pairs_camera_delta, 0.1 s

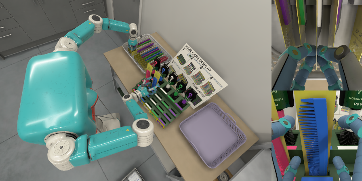R 122 -45 919, 78 -52 36, 38 84 38, 81, tips 0 -48 123, 47 0 123, 0 47 123, -47 0 123. L -30 -387 1243, -4 47 88, 98 20 -6, 1, tips 0 7 122, 7 0 122, 0 -7 122, -7 0 123. Base. Camera 981, 4 -46 -89

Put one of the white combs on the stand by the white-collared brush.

R: position x=-21 y=+12 z=-21 rotation rx=+3.2 ry=-3.7 rz=+2.0 grip=+4 thumb thumb_x=+0 thumb_y=-3 thumb_z=+0 index index_x=+4 index_y=+0 index_z=+0 middle middle_x=+0 middle_y=+4 middle_z=+0 ring ring_x=-4 ring_y=+0 ring_z=+0 | L: position x=+2 y=-15 z=-31 rotation rx=+0.0 ry=+0.1 rz=-0.1 grip=-1 thumb thumb_x=+0 thumb_y=-20 thumb_z=-15 index index_x=-29 index_y=+0 index_z=-23 middle middle_x=+0 middle_y=+27 middle_z=-22 ring ring_x=+30 ring_y=+0 ring_z=-24 | base forward=+0 left=+0 turn_left=+0.0
